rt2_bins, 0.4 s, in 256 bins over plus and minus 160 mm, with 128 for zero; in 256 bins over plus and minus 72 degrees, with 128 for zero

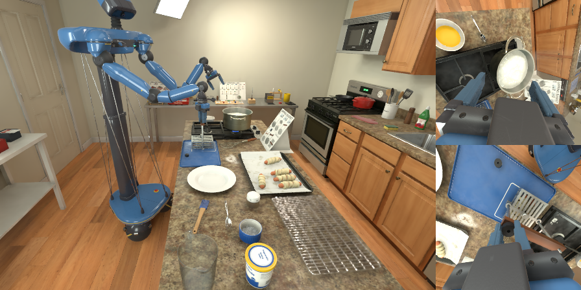R 663 -36 1136, 0 0 -100, -90 44 0, 25. L 607 439 1292, 49 21 -85, 87 -3 50, 94. Base. Camera 1213 -1338 1601, -29 86 -42, 94 33 2

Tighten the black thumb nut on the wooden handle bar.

0 128 128 128 128 128 89 213 128 128 128 128 128 128 0 128 128 128
